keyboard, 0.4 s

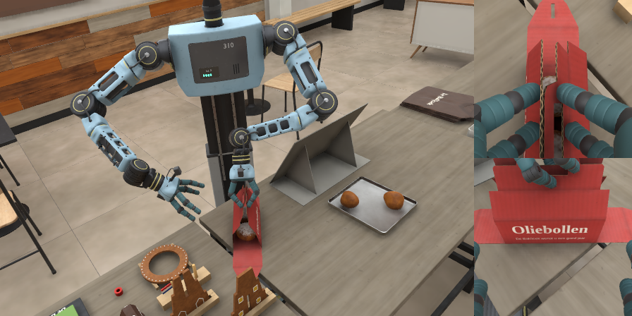R -216 787 952, 79 62 -1, -2 1 -100, 112, tips 18 -66 131, 19 66 131, -19 66 131, -19 -66 131. L -55 801 937, -2 86 -50, -100 0 3, 10, tips 19 10 128, 19 -16 128, -19 -17 129, -19 18 129. Base. Camera 939, -5 55 83, 100 10 0

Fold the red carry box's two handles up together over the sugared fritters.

L> a1 f6 w1 x10 thumb 0 -7 -1 index 0 7 -2 middle 0 4 0 ring 0 -6 -1
